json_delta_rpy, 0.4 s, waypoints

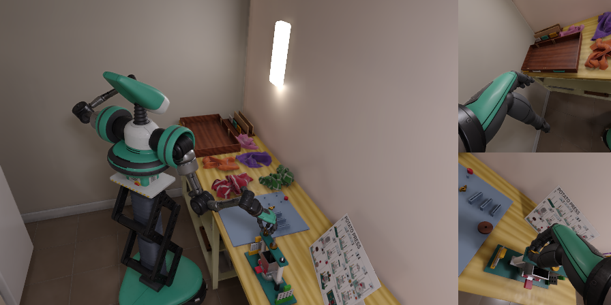R 15 -677 1042, 0 0 -100, 69 -72 0, 4, tips 15 40 124, 21 55 126, 4 62 125, -13 56 122, -28 55 109. L 394 314 1250, 0 0 -100, -100 0 0, 96, tips 15 12 123, 21 -106 124, 4 -106 125, -13 -107 122, -28 -104 102. Base. Camera -960 -1010 2044, 75 41 -52, 50 -87 4

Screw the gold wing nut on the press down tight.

{"right": {"position": {"x": 3.2, "y": -2.3, "z": -2.0}, "rotation": {"roll": 0.0, "pitch": 0.0, "yaw": -17.7}, "grip": 0.00, "thumb": {"thumb_x": 3.0, "thumb_y": 26.8, "thumb_z": -12.8}, "index": {"index_x": -1.5, "index_y": -15.4, "index_z": -7.5}, "middle": {"middle_x": 0.2, "middle_y": -7.4, "middle_z": -3.2}, "ring": {"ring_x": 0.8, "ring_y": -4.4, "ring_z": -1.7}, "little": {"little_x": 0.0, "little_y": 0.9, "little_z": 0.0}}, "left": {"position": {"x": 0.1, "y": 0.7, "z": 0.3}, "rotation": {"roll": 0.1, "pitch": 0.0, "yaw": 0.0}}, "base": {"forward": 0.0, "left": -0.1, "turn_left": 0.0}}
